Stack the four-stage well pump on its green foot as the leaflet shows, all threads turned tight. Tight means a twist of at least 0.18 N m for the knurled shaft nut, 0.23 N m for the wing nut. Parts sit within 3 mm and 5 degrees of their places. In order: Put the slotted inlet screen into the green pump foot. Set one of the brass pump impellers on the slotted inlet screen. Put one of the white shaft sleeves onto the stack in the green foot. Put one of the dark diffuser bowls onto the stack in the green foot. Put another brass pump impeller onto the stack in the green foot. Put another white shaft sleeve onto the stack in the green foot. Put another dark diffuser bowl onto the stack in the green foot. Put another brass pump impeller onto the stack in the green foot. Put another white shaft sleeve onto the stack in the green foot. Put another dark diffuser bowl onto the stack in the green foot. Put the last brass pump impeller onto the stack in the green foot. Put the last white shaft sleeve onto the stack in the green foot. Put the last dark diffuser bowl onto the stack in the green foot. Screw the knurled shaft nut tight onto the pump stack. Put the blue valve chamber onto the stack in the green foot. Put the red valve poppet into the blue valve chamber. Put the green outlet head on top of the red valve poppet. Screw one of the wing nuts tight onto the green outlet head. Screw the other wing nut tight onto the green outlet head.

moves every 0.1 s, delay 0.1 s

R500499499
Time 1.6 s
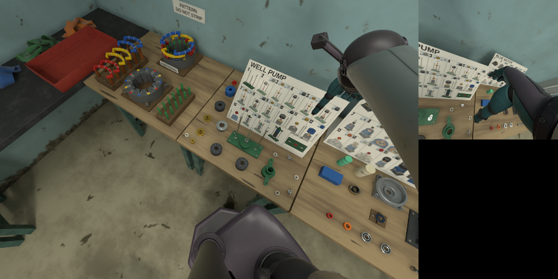C564 R588600329500600500583500556096t515488623i521606624m504606625r487607622l472604602e548526227 E556564

R500496499
R500490499e500491500
R500480498e500482500
R500473498e500475499
R500472498e500474500
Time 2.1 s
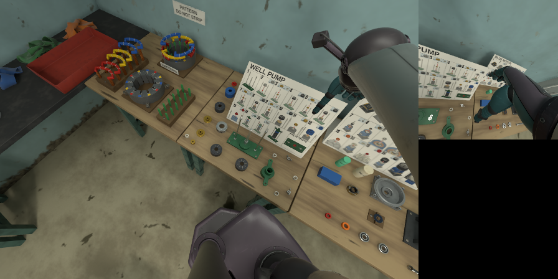C564 R588599329500600500583500556096t515488623i521606624m504606625r487607622l472604602e548527227 E556564

R500476499e500475501
R500484499e500480501
hold
hold
hold
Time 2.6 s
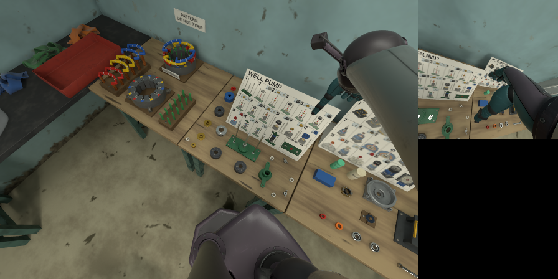C564 R588600329500600500583500556096t515488623i521606624m504606625r487607622l472604602e548526227 E556564

hold
hold
B500503502
B500510507
B500521514
B499532521
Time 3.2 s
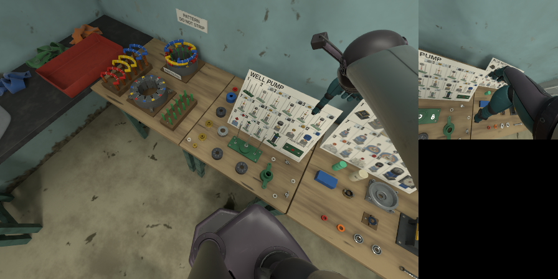C564 R587600329500600500583500556096t515488623i521606624m504606625r487607622l472604602e548526227 E556564

B498542528
B498550533
B498556538
B497560541
B497563543
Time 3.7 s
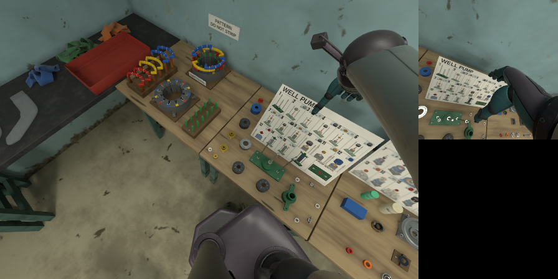C564 R587600329500600500583500556096t515488623i521606624m504606625r487607622l472604602e550526224 E556564

B497564543
B497564543
B497562542
B497558539
B498551535
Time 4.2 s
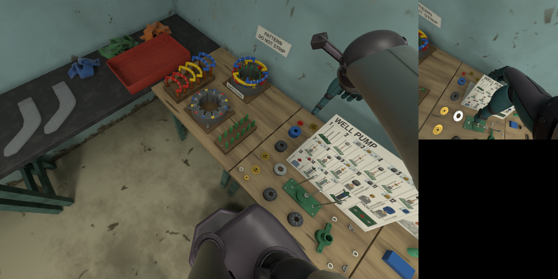C564 R588600329500600500583500556096t515488623i521606624m504606625r487607622l472604602e550526224 E556564

B498544530
B499535524
B499526518
B500515511
hold
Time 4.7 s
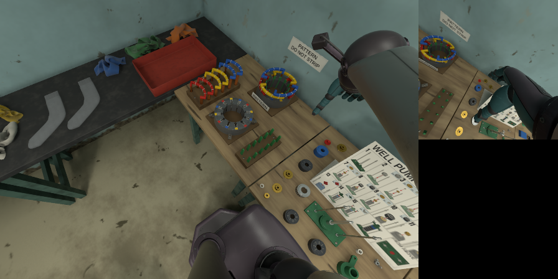C564 R588600328500600500583500556096t515488623i521606624m504606625r487607622l472604602e549526225 E556564

hold
hold
hold
hold
hold
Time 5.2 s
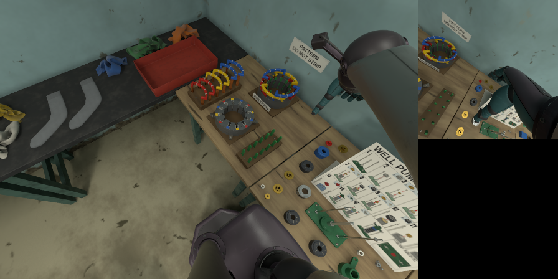C564 R588600329500600500583500556096t515488623i521606624m504606625r487607622l472604602e548526227 E556564

hold
hold
E491500
E470499
E441497
E409496
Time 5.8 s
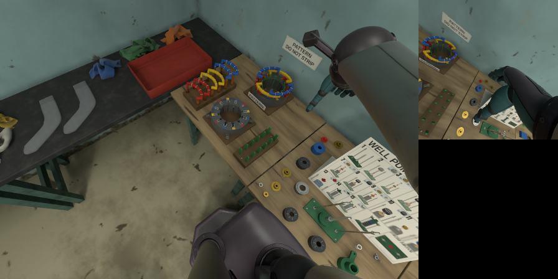C564 R581600334500600500579500562096t515488623i521606624m504606625r487607622l472604602e548526230 E552564

E380495
E358494
E344494
E339494
E344494
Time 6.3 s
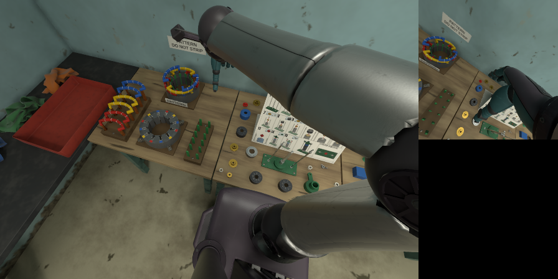C562 R498601362500600500522500598096t515488623i521606624m504606625r487607622l472604602e540526260 E513562

E357494
E379495
E407496
E441498
hold
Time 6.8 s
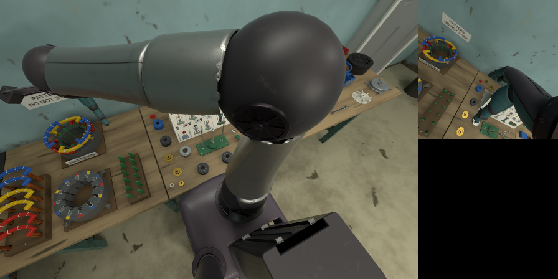C560 R417601331500600500455500589096t515488623i521606624m504606625r487607622l472604602e513527278 E473560

hold
hold
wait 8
R503499500
hold
hold
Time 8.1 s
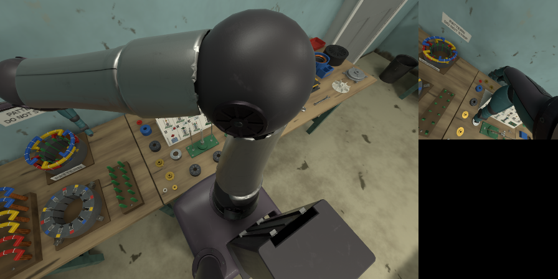C560 R411601325500600500449500586096t515488623i521606624m504606625r487607622l472604602e510527279 E469560

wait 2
Rm500499500
Ri498500500m500485500r500492501l500499501
Ri496500500m500453485r500462496l502480507
Ri495500500m501445465r502437471l505448498
Rm502458453r502447450l507438471
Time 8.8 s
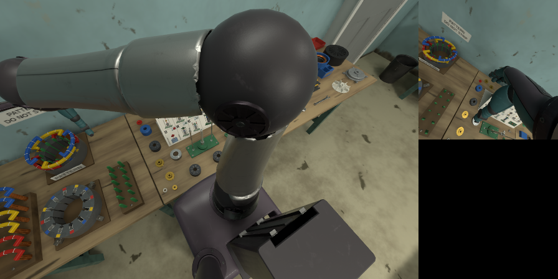C560 R411601325500600500449500586096t515488623i520606624m504597625r487601622l472603603e510527279 E469560

Ri498500500m502482464r502474451l505459452
Rr501495473l502486462
Rl500500482
hold
Rr500500499
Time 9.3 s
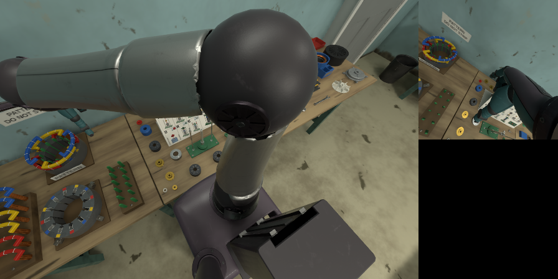C560 R411601325500600500449500586071t515488623i516605624m506543575r490540568l478538563e510527279 E469560

R502501500500499499500
R504504501501498496500r500501499
R506508503501496492500
R509512505502493489500
R512515506501491486500
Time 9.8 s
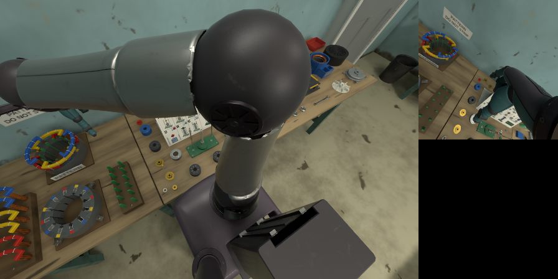C560 R412603325506600501446502584071t515488623i515605624m506543575r490540566l478538560e509527279 E469560

R514518507501489482500
R517521508500487479500e484503511
R519524509499485476500e482504514
R522525510497482474500e481505517
R525526510495480473500e480506518
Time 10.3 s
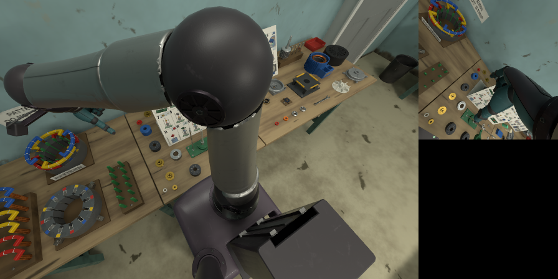C560 R420612329535593505434520573071t515488623i515606624m506543575r490540566l478538560e503528283 E469560

R527527510492478471500e480507521
R529526511489476471500e480508524
R530525511486474471500e480510527
R532524510483472471500e483511530
R532522510479471473500e485513533
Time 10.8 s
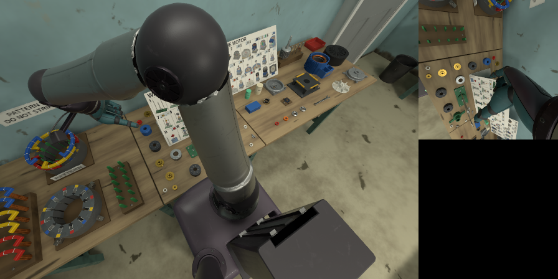C560 R433623334569571513431560541071t515488623i515606624m506543575r490540566l478538560e495531292 E469560

R532520510475470475500e487514536
R531518511472470477500e491515539
R530517510469470480500e494516540
R529515510467470484500e498518541
R527513510465470488500e502519541
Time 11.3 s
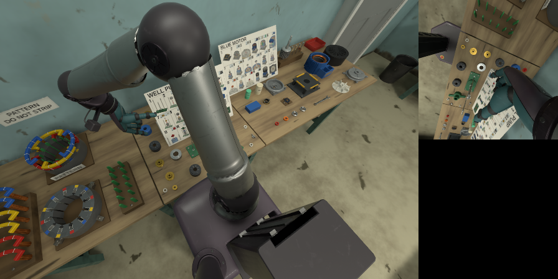C560 R447631339583550525453586482071t515488623i515606624m506543575r490540566l478538560e489537308 E469560

R526511510464471492500e506519540
R524510510464473495500e509520539
R522509509464474499500e512520538
R520508508465476502500e514520536
R518507508466478504500e516519533
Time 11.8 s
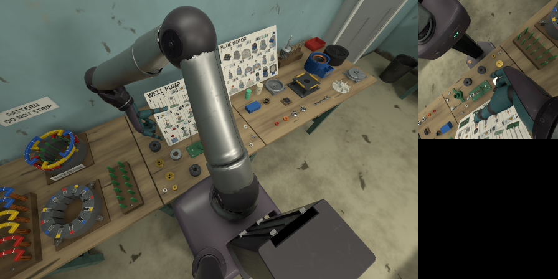C560 R457637344575558530481563425071t515488623i515606624m506543575r490540566l478538560e492545325 E469560

R517506507468480506500e516519529
R515504506471482508500e517518526
R514503505474485509500e518517523
R512502505477487509500
R510502504480489508500
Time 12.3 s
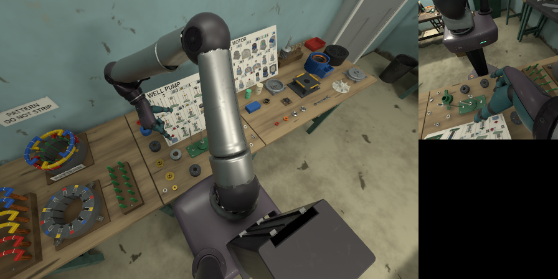C560 R462639346562576520501525403071t515488623i515606624m506543575r490540566l478538560e500553337 E469560

R508501503484491507500
R507500502488493506500
R505500501491495505500
hold
R502500500
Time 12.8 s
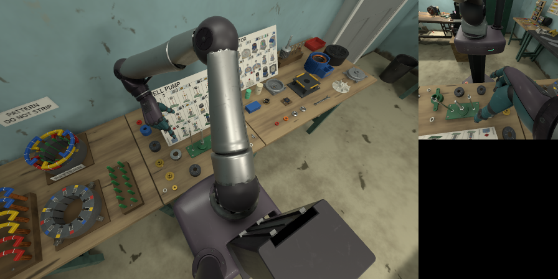C560 R465640347550586508514501401071t515488623i515606624m506543575r490540566l478538560e505557342 E469560

hold
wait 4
R497512497500495499500t500511501i500489501
R493527494500490498500
R488546492500485498500t500513501i500487500
R487557491501483498500t500510496i499492497
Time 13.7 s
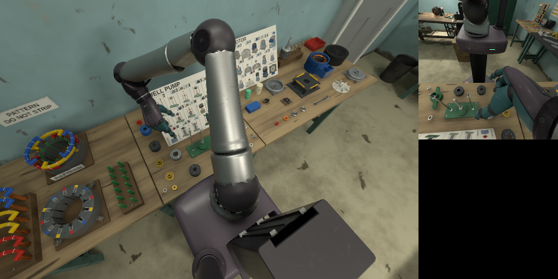C560 R465643347551586509517500401062t515494624i515599625m506543575r490540566l478538560e502560344 E469560

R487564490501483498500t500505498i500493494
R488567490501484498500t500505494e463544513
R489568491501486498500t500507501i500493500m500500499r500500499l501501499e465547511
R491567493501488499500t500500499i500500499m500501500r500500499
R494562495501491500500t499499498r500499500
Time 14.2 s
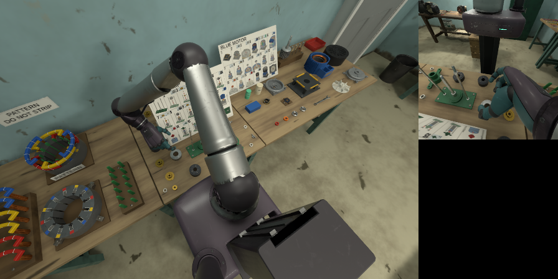C560 R458672343550583523542499409041t515508620i515585620m506543574r490540566l479539560e487577350 E469560

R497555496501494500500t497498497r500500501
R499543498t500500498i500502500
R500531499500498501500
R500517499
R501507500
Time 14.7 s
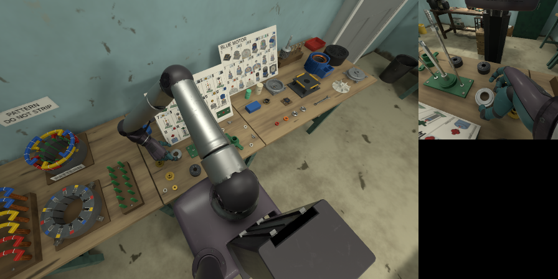C560 R456695342549583528550500413043t515507619i515587619m506544575r490540566l479539559e477593351 E469560

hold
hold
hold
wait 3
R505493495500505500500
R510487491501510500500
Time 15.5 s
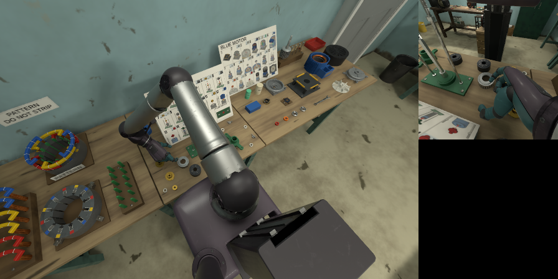C560 R456697342548583528550500414043t515508619i515587619m506544575r490540567l479539559e477594351 E469560

R516488486501515500500
R519494482500518500500
R519499482499519500500
R516502484499517500500
R512507489500513500500
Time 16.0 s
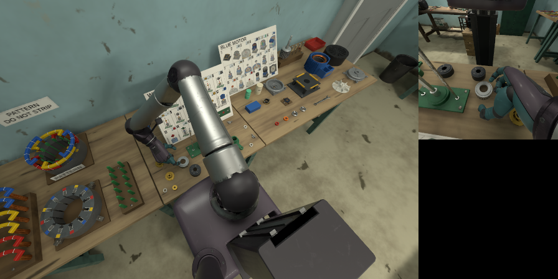C560 R462694336553583518531500405043t515507619i515587619m506544575r490540567l479539559e484590354 E469560

R509510492500509500500
R506508495
hold
R502501499
hold
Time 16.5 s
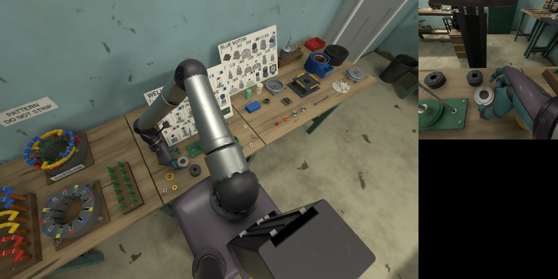C560 R466697332555583510518500402043t515507619i515587619m506544575r490540567l479539559e488591356 E469560

hold
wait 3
R503510501e501510503
R506520502
R506524502
R504520501500500501500
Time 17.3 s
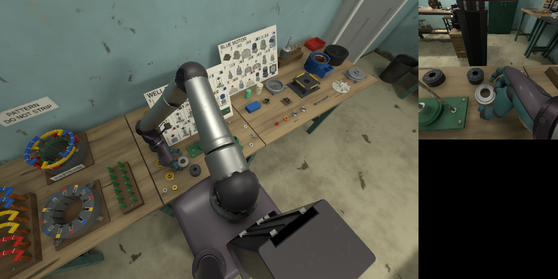C560 R467701333555583510518500402043t515507619i515587619m506544575r490540567l479539559e488594356 E469560

R502512500
hold
R501501500
Rm500499501
hold
Rt500502496i500495493
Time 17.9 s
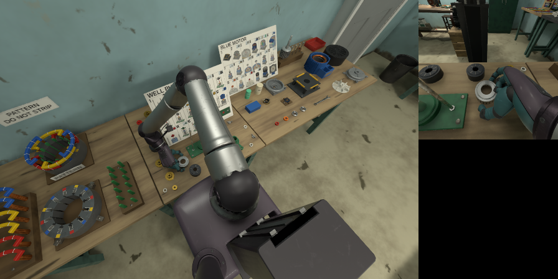C560 R467706333555583510518500402043t515507619i515587619m506544573r490540567l479539559e488598357 E469560

Rt500505492
Ri500495492
Rt500505493i499501501
Rt501505495i500502503
Rt501503497
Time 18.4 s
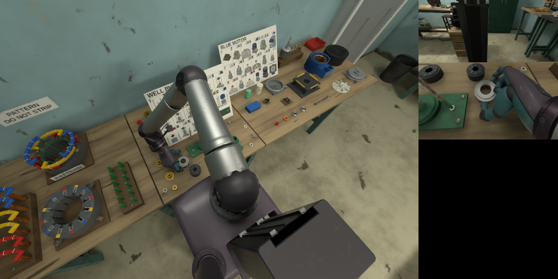C560 R467706333555583510518500402035t515512611i515581611m506543574r490540567l479539559e488598357 E469560

Rt500502502i501493497m500500499r500500499
Rt499505502i501488495m500500497r500500497l500500498
Rt500509502i502486495
Rt500510500i501491498m500500497r500500497l500500497
Rt501507498i501495498m500500497r500500497
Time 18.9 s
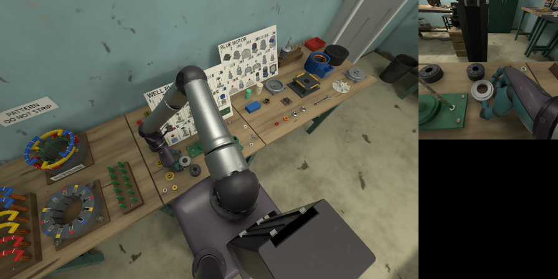C560 R467706333555583510518500402025t515518610i516574611m506543572r490540564l479540558e488598357 E469560

Rt501508493i501493494m500500497r500500497l501501498
R501496500500501500500t501503495i501496496m500500497r500500497l501501498
R501482500500504500500t501500498i500499498m500500497r500500497l500501498
R502465501500508500500t501498500m500500497l500500498
R502448501500512500500i500500501r500501498l500500498
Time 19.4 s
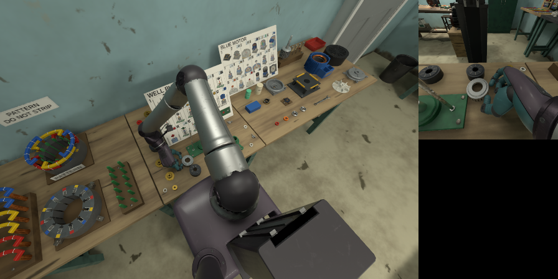C560 R467704333555583509517500401013t516527605i517567606m506543567r490540560l479541554e488596357 E469560

R502438502500515500500t501503500i501497500m500501498l500501498
R503435503500517500500t501503501i500497501m500500509r500500507l500498507
R503453503500513500500t500504501i500496501l500498507
R503476501t500503501i500496501
Ri500496500
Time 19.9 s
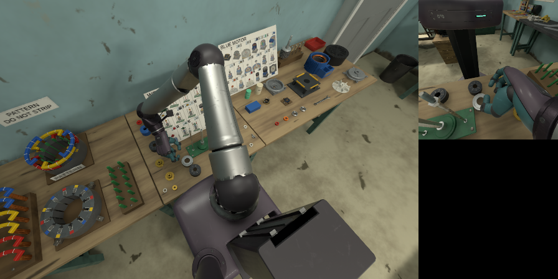C560 R468680334555583498496501400010t517529606i518565607m506543572r490540564l479539558e500578355 E469560

Rt500502500i500495500
Rt500503500i500495500
Ri500495500
Rt500503500i500495500
Rt500503500i500495500
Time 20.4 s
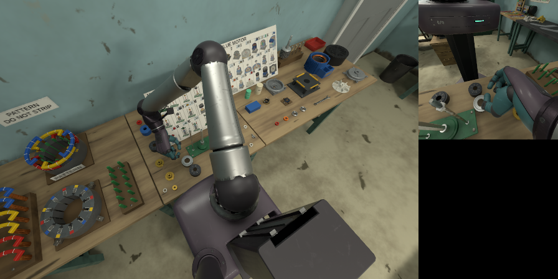C560 R468678334555583497494500400003t517533607i518558608m506543574r490540566l478539559e501577354 E469560

Rt500503500i500495500
Rt500503500i500495500
Rt500503500i500497500
Rt500503499
Rt500504499
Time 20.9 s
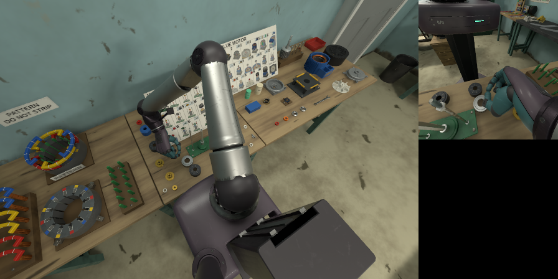C560 R468678334556583497494500400000t517537607i519552608m506543574r490540566l478539559e501577354 E469560

Rt500505499i500499499
hold
Rt501502499i501497498m500500499r500500499l500500499
R500499499m500500497r500500498l501501498
Rr500500497l501500497
Rm500500497r500500497l501500498
Rm500500497l500500498
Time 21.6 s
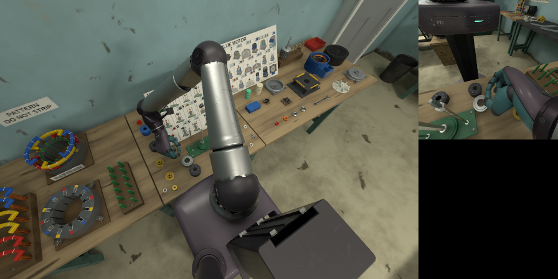C560 R468678333556583497494500400000t518540606i520551608m506543572r490540564l479539558e501577354 E469560

Rr500501498
R501500499
R503503499500497501500t499496503i499504503m500501500r500501500
R505508499500493502500t497483510i497519509m500500503r500500502l500500502
R507521499500488503500t496472511i496531510m500500505r500498503
R508533498500486503500t498474508i497529507r500499503
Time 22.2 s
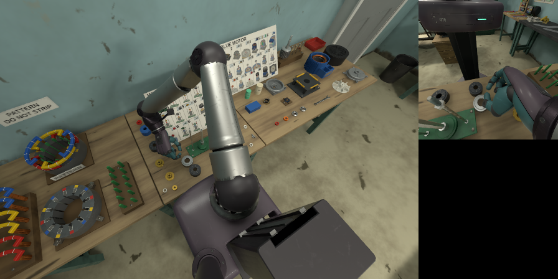C560 R468680334554584500499500400007t516530613i518563615m507543571r491541562l479539557e501577355 E469560

R508539498499486503500t499483503l500500502
R507536498499488502500t500492501i499507501r499500502
R505529499500492502500r499500502
R504521499501495501500l500500501
R502512499
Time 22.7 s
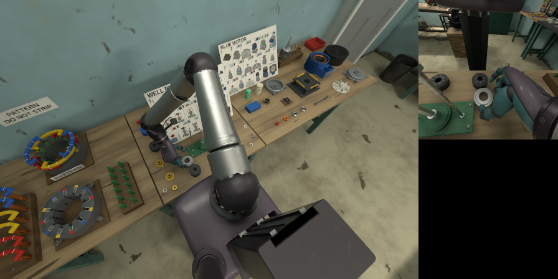C560 R471695333551586508517499401042t514507619i515587620m506543574r490540566l478539559e496587357 E469560

R501506499500499501500t501500500
hold
R501500500
hold
hold
hold
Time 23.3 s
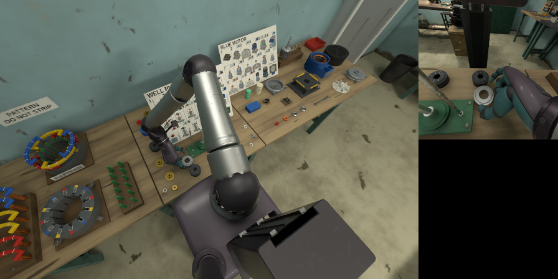C560 R471698333550586509518500402042t515507619i515587620m506543574r490540566l478539560e494589357 E469560

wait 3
R503509501
R505519502
R506523502501499499500
R504520501
R502512500
hold
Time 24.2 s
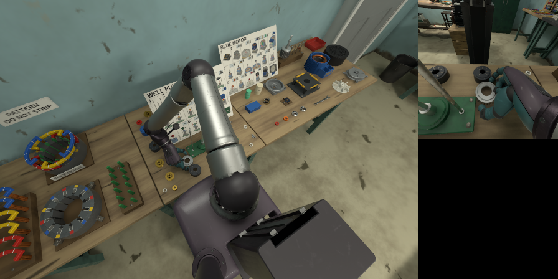C560 R473704334551585510519500402042t515507619i515587620m506543574r490540566l478539560e493593358 E469560

R501501499500500501500
R501500500
Rm499500502
Rt499502496i500495493
Rt499505492m500500501
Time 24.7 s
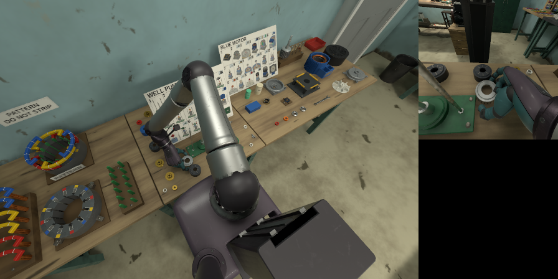C560 R473706334550586510519500402042t515507619i515587620m507543573r490540566l478539560e493594358 E469560

Rt500505492i500496492
Rt501505493i500501502
Rt501504495
Rt500501500i500498500
Rt500503502i501492496r500501499l501500499
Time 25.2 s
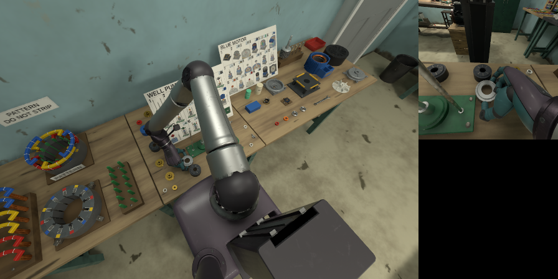C560 R473706334550586510519500402034t515514609i515584615m506543573r490540566l478539560e493594358 E469560

Rt500507502i501488495m500500497r500500497l501500497
Rt501511500i502487496
Rm500500497r500500497
Ri502489498m500500497r500500497l501500498
Rt501510498m500500497l501501498
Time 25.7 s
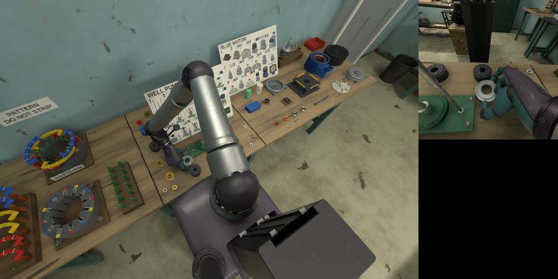C560 R473706334550586510519500402032t515515611i515581612m506543570r490540563l479539557e493594358 E469560

R501497500500501500500m500500497r500500497l501501498
R501483500500504500500m500500497r500500497l500500498
R501465500500507500500
R501448500500511500500m500500497r500501497l500500498e526464496
R501438500500513500500
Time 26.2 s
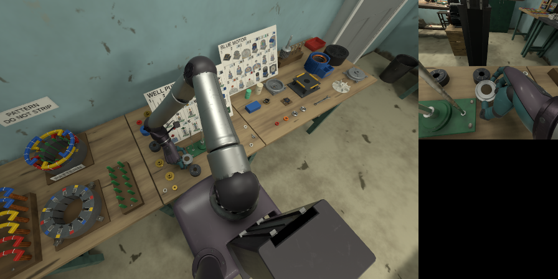C560 R473698334551586508514501401032t515515610i515581612m506543566r490539559l479540554e495590358 E469560

R501433500500514500500
R501432501499514500500i501489499m500501499r500501499l500501499
R502432501499515500500
R502433502499516500500
R505435505500518499500m500501499r500501499l500501499
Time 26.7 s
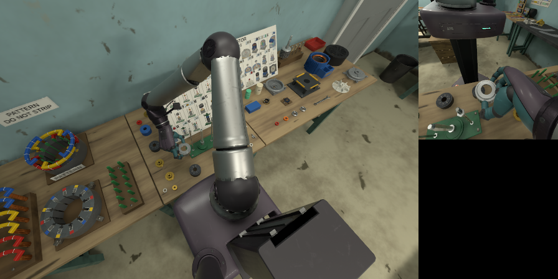C560 R473672334551586497494500400032t515515610i515581613m506544563r490541557l478541552e509570352 E469560

R508441509500520499500
R512454515500522499500
R515467520499523500500t501510498r499502499
R518480524499524500500
R520488526500524500500
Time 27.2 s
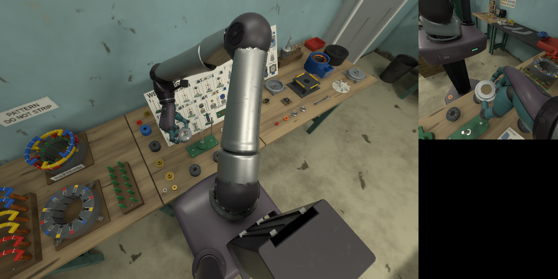C560 R476648339548586482464501407032t515515610i515581613m506545562r490542556l478542551e522555342 E469560

R521492526500524500500
R520493526500523500500
R520494526500523500500
R521497526500523500500
R521509525500523500500
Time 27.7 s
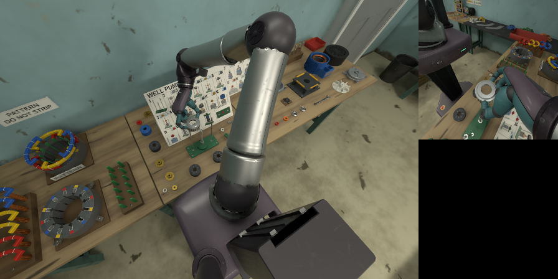C560 R485644351537586464431500428032t515515610i515581613m506545562r490543555l478542551e533554339 E469560

R519523523500521500500
R514537517500515500500
R508543510500509500500
R503539503
R501530500
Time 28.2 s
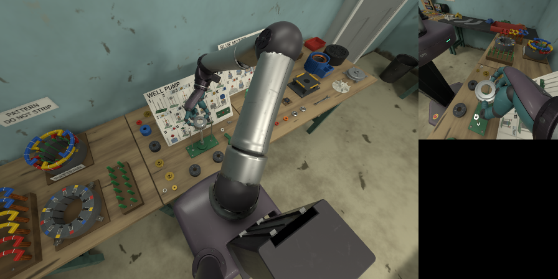C560 R491657359527585456415500448032t515515610i515581613m506545562r490543555l478542551e540560342 E469560

R500517499501500500500
hold
hold
hold
hold
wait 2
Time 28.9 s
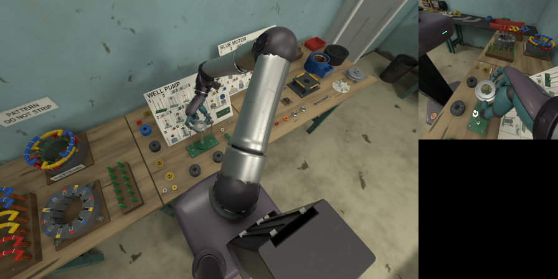C560 R491663359527586456415500448032t515515610i515581613m506545562r490543555l478542551e540564345 E469560

hold
hold
R500499499
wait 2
R500513498
R501527498
R501542498
R501549499
R501553498
